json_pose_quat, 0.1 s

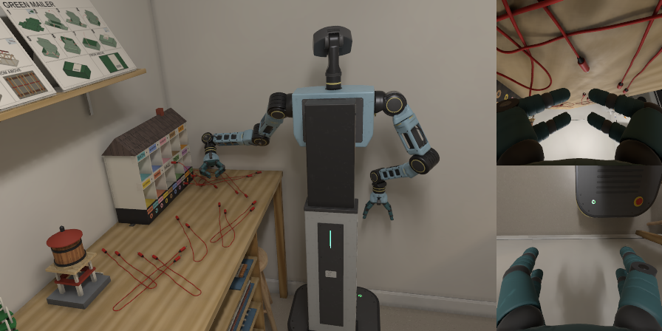R 265 -199 658, 0 0 -100, 0 100 0, 112, tips 19 -66 131, 19 66 131, -19 66 131, -19 -66 131. L 120 611 900, -67 -26 -69, 36 -93 0, 20, tips 19 18 109, 19 -18 110, -19 -19 109, -19 19 109. Base. Camera -1611 -127 1681, 89 28 -36, 27 -96 -8
{"right": {"position": [0.265, -0.199, 0.658], "rotation": [0.001, 0.000, -1.000, 0.001], "gripper": 0.112, "thumb": [0.019, -0.066, 0.131], "index": [0.019, 0.066, 0.131], "middle": [-0.019, 0.066, 0.131], "ring": [-0.019, -0.066, 0.131]}, "left": {"position": [0.120, 0.611, 0.900], "rotation": [0.073, 0.904, 0.168, -0.385], "gripper": 0.020, "thumb": [0.019, 0.018, 0.109], "index": [0.019, -0.018, 0.110], "middle": [-0.019, -0.019, 0.109], "ring": [-0.019, 0.019, 0.109]}, "base": [0.000, 0.000, 0.000]}

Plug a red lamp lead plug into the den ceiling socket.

{"left": {"rotation": [0.072, 0.904, 0.171, -0.384], "index": [0.019, -0.018, 0.109], "ring": [-0.019, 0.018, 0.109]}}
